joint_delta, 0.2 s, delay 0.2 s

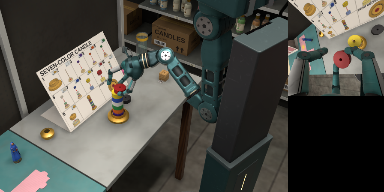R joints -8 -15 139 50 -64 136, 382 177 231, 39 45 -81, -44 -67 -59, 53, tips 0 -34 153, 31 18 152, -31 18 153. Torso joints 812. Base. Camera -552 796 1114, 59 -48 -64, -62 -78 1

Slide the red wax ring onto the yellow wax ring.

R578526485525457482485t500500500i490494497m511494497 B500500500
